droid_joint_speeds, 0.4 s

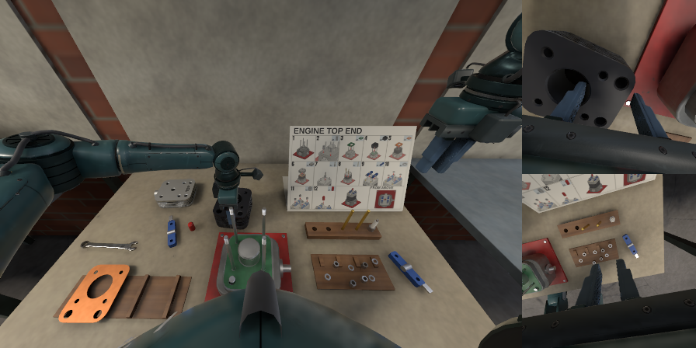R joints 132 69 -109 111 -69 104 -137, 377 -332 316, 1 0 -100, -1 -100 0, 23. L joints 88 27 -104 94 89 -77 161, 455 90 68, -4 1 -100, -100 -6 4, 66. Torso joints 350. Base. Head 0 41. Camera 114 0 525, 75 0 -66, 0 -100 0

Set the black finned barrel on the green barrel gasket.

[-0.05, 0.01, 0.04, 0.01, -0.02, 0.00, 0.01, 0.79, 0.27, 0.28, 0.06, 0.28, 0.20, -0.17, -0.04, 0.40, 0.008, 0.000, 0.000, 0.000, 0.00, 0.00]
